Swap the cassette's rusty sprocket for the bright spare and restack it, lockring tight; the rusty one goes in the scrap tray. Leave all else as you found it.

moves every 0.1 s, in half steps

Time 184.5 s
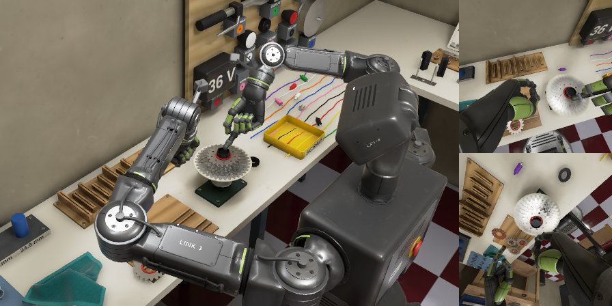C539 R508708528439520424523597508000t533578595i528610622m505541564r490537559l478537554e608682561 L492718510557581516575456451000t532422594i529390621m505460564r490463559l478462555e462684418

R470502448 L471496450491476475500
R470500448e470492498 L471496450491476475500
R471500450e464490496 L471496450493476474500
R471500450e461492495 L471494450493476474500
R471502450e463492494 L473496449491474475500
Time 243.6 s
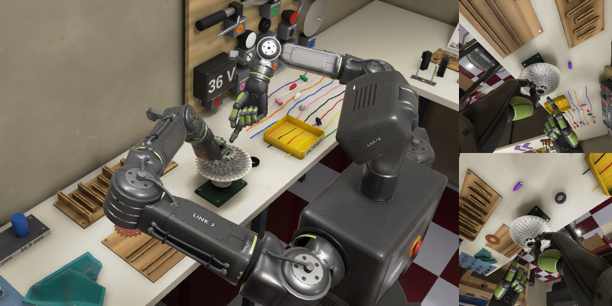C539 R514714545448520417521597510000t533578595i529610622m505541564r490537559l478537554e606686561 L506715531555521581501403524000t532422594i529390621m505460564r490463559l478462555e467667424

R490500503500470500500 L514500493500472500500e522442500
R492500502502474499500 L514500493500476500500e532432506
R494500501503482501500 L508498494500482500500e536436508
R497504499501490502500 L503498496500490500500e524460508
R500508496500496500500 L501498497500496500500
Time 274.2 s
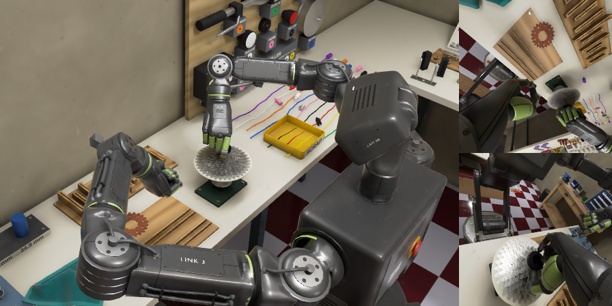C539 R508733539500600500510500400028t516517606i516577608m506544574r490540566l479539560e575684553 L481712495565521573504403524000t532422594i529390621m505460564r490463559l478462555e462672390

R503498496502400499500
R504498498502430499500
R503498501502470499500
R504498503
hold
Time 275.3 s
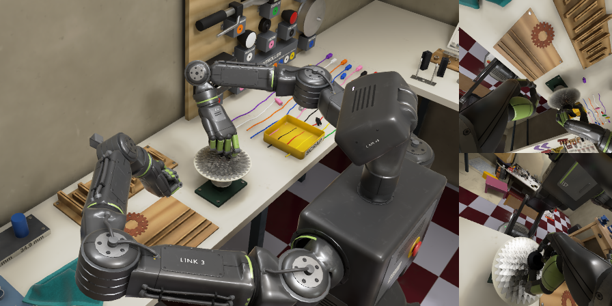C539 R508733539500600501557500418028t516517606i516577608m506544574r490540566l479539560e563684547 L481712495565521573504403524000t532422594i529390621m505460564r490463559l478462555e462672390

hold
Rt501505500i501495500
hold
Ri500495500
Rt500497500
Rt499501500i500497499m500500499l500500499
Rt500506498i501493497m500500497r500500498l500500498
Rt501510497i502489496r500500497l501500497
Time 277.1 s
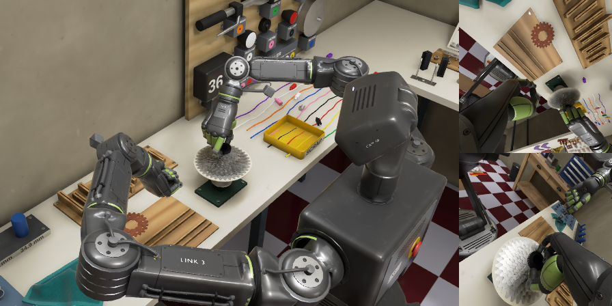C539 R508733540501600501450501413020t516522606i517571607m506544564r490540558l479540552e591682559 L481712495565521573504403524000t532422594i529390621m505460564r490463559l478462555e462672390

R503496501501598502500e574470508
R504496500499594503500e558452499
R504496500499584503500t501510497r500502499l500501499
R504496498500572500500e519448490
R504498498500566500500
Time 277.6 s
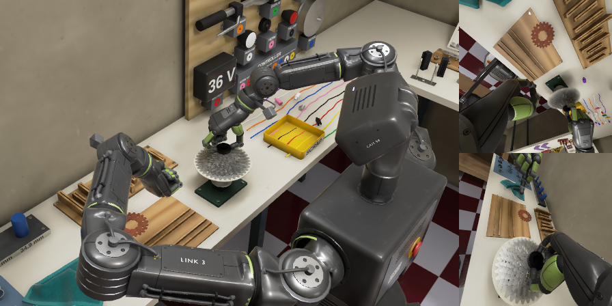C539 R508733540500600500403500477021t516522606i517571607m506545563r490542556l478542551e605671559 L481712495565521573504403524000t532422594i529390621m505460564r490463559l478462555e462672390

R504498498500566500500e497464490
R504498498500566500500e492494497
R504498498502570499500e485522506
R504496500502584499500e464530505
R504496498500596500500
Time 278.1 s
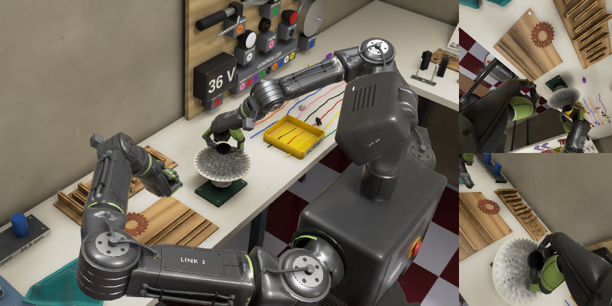C539 R509733540500600499410501543021t516522606i517571607m506545563r490542556l478542551e601670558 L481712495565521573504403524000t532422594i529390621m505460564r490463559l478463555e462672390

R504498498500600500500
R504498498502600499500e409478473
R504498498502602499500
R504498498502602499500e406478459
R502498499500602500500
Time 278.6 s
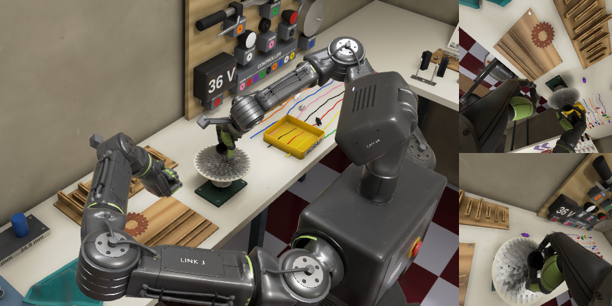C539 R509733540499600499473500596021t516522606i517571607m506545563r490542556l478542551e579666551 L481712495565521573504403524000t532422594i529390621m505460564r490463559l478462555e462672390

R502498499500600500500e421496458
R503500496499600498500e427484450
R504500498499600498500e435476446
R502498499500602500500e446494456
R502498499500590500500
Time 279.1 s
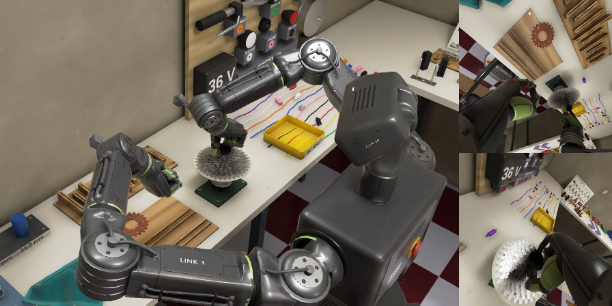C539 R509733539499600500563500578021t516522606i517571607m506545563r490542556l478542551e561663539 L481712495565521573504403524000t532422594i529390621m505460564r490463559l478462555e462672390

R502498499500552500500
R502498499500516500500
hold
hold
Rt501507498i501492498
Rt500502500i500498500
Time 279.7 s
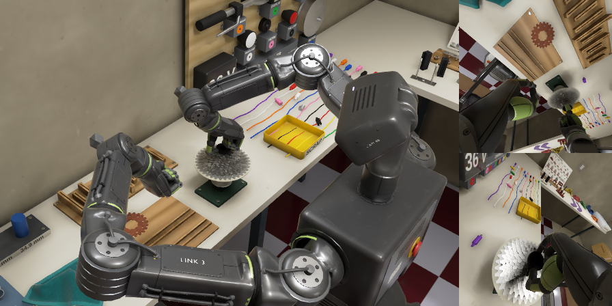C539 R509733539499600501585500553021t516522606i517572608m506545563r490542556l478542551e558665538 L481712495565521573504403524000t532422594i529390621m505460564r490463559l478462555e462672390

Rt500499500i500501500
Rt499496500i500503500
R504500500t498495500i500504499
Rt500496500
Rm500499502r500499502l500499501
Rt501500500m500499506r500499504l500499504
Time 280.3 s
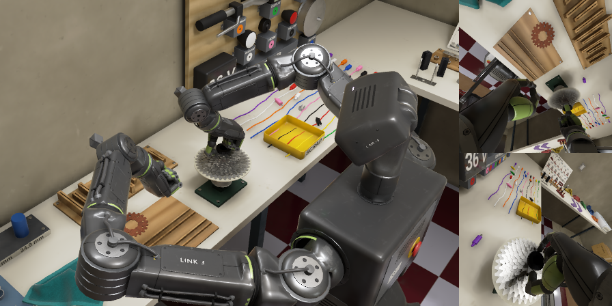C539 R509733539499600501585500553029t515517607i517576607m506545563r490542556l478542551e558665538 L481712495565521573504403524000t532422594i529390621m505460564r490463559l478462555e462672390

R503498501498496501500i499500501l500499503
R503498501498476501500m500500506r500499506l501499505
R503498501501450502500m500500505e516482505
R503498501501426502500r500499503l501499504
R504498500500408500500i500501500m500500502r500500502l500500502
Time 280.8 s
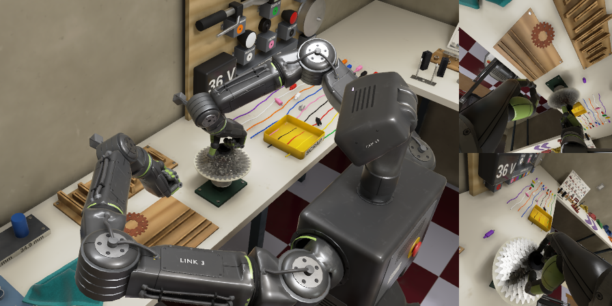C539 R509733539499600500561500579028t516517607i516576608m506544572r490540564l479539558e562662540 L481712495565520573504403524000t532422594i529390621m505460564r490463559l478463555e462672390

R504498503500402500500l500500501e552476527
R504498503500400500500
R503498501500400500500
R503498501501402502500m500500501e579498538
R503498501499400503500
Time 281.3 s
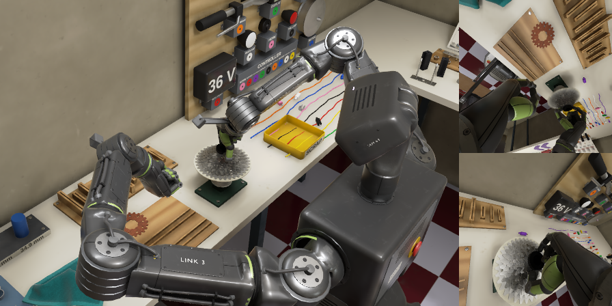C539 R509733540500600500472500596028t516517607i516577608m506544573r490541565l479539559e580658549 L481712495565521573504403524000t532422594i529390621m505460564r490463559l478462555e462672390

R503498501500400500500e588516535
R501498502500400500500r500500501l500500501
R501496502500404500500e576524524
R501498502500414500500
R500498500498424501500
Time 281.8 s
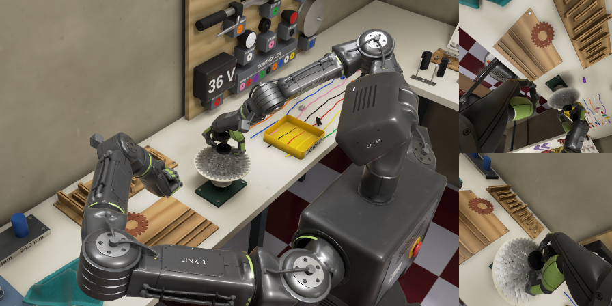C539 R509733540501600500407501537028t516517607i516577608m506544574r490541566l478539560e601663556 L481712495565521573504403524000t532422594i529390621m505460564r490463559l478462555e462672390

R500498500498428501500
R500498500501432502500
R500498500501432502500
R500498500500432500500
R502498499500428500500
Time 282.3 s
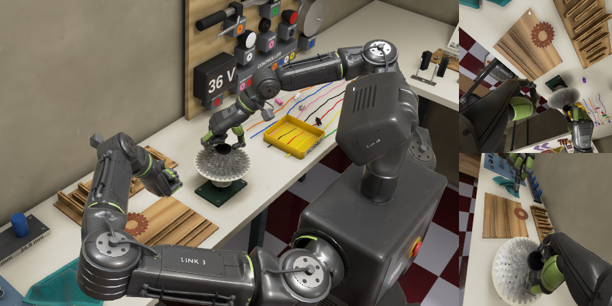C539 R508733540501600500404500473028t516517607i516577608m506544574r490541566l478539560e604672559 L481712495565521573504403524000t532422594i529390621m505460564r490463559l478462555e462672390

R501498497500422500500
R501498497500414500500
R501498497501406502500e432530495
R501498497501402502500
R501498497501400502500
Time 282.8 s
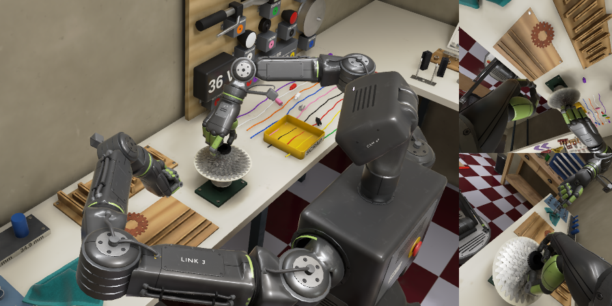C539 R508733540500600500446500416028t516517607i516577608m506544574r490541566l478539560e590682559 L481712495565521573504403524000t532422594i529390621m505460564r490463559l478463555e462672390

R501500497500398500500e400512469
R501500497502398499500
R503500496502398499500
R504500498502400499500e413496451
R504498498503430501500
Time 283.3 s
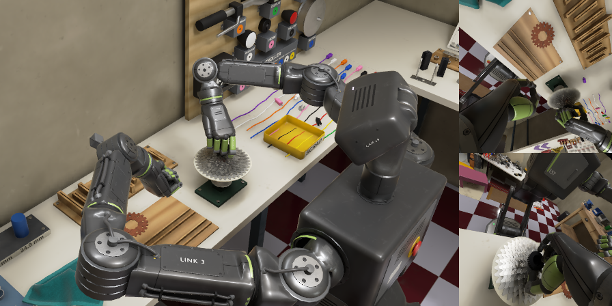C539 R508733539500600499546500411028t516517607i516577608m506544574r490541566l478539560e566684549 L481712495565521573504403524000t532422594i529390621m505460564r490463559l478462555e462672390

hold
R504498503502494499500
hold
hold
Rt500501500i500498500
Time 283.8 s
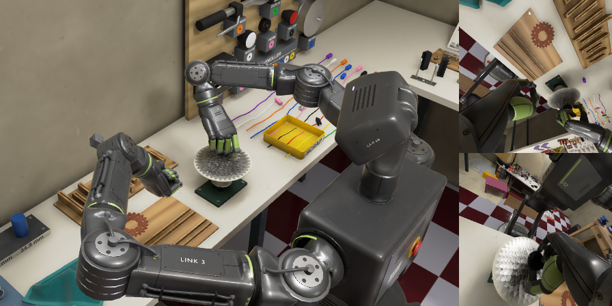C539 R508733539500600500557500418028t516517607i516577608m506544574r490541566l478539560e563683547 L481712495565521573504403524000t532422594i529390621m505460564r490463559l478462555e462672390

Rt501505500i501495500
Rt501505500
Rt501504500i501495500
Rt500499500i500499500
Rt499502499i500496498m500500499r500500499l501500499
Rt500506498i501492497m500500497r500500497l501500497
Rt501510497i502489496
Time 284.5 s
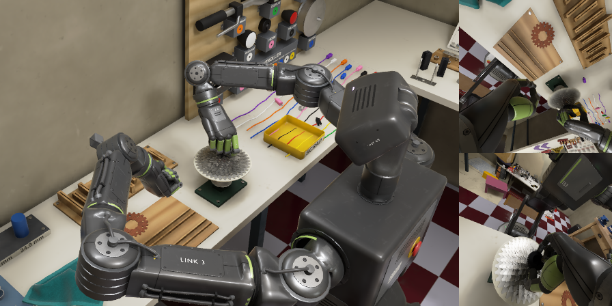C539 R508733539500600500557500418021t516522606i517572607m506544572r490541565l479539558e563683547 L481712495565521573504403524000t532422594i529390621m505460564r490463559l478462555e462672390

Rm500500497r500500497l500500497
R503498501500516500500t501510497i502488496m500500497r500500497
R503498501500540500500m500500497l500500498
R503496501501566502500m500500497r499500497l501501498
R503496501501586502500m500500497l501501498e568500539
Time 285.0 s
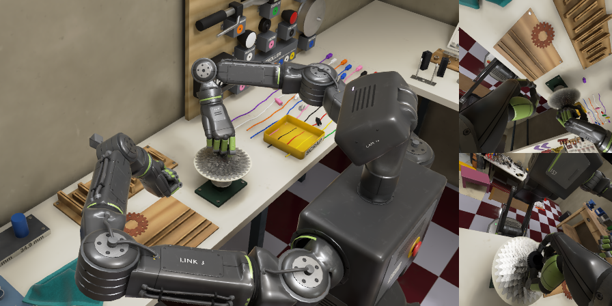C539 R508733539500600501539501408020t516522606i517571607m506544568r491540561l479540555e569684551 L481712495565520573504403524000t532422594i529390621m505460564r490463559l478462555e462672390

R504496503500598500500m500500497r500501497l500501498
R504496503500600500500e593490535
R503496501498602501500m500501498r500501498l500501498
R503496501498602501500e590480521
R504496500501598502500
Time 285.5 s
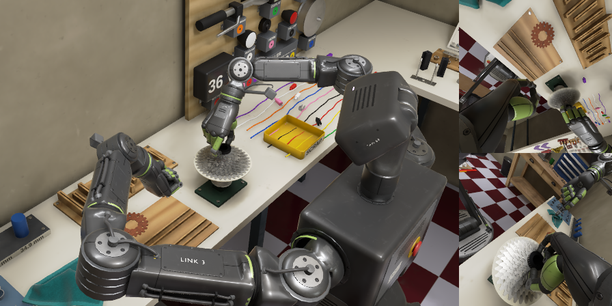C539 R508733540501600500443501418021t516522606i517571607m506545564r490541557l479541551e593681559 L481712495565521573504403524000t532422594i529390621m505460564r490463559l478462555e462672390

R504496500501596502500m500500499r500501499
R504496498499588503500e546454496
R504496498498576501500e528440490
R504496498500570500500
R504496498502566499500
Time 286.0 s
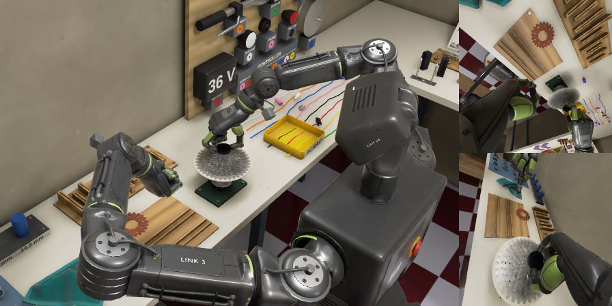C539 R508733540501600499403500476021t516522606i517571607m506545563r490542556l479542551e605669558 L481712495565521573504403524000t532422594i529390621m505460564r490463559l478463555e462672390

R504496498500566500500e496476493
R504496498501566502500e492508502
R504496498503572501500e481528508
R504496498502586499500
R504496498500598500500
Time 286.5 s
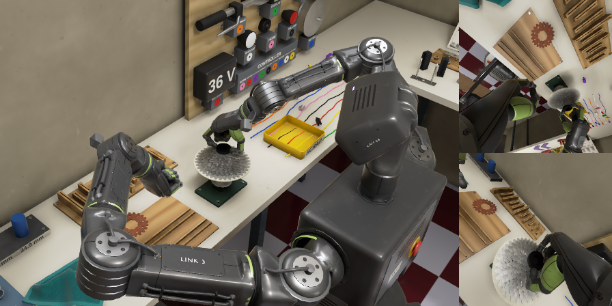C539 R509733540500600499412501548021t516522606i517571607m506545563r490542556l479542551e600669558 L481712495565521573504403524000t532422594i529390621m505460564r490463559l478462555e462672390

R504496498500602500500
R504498498502600499500
R501498497502600499500
R501498497500600500500e408484458
R502498499500600500500
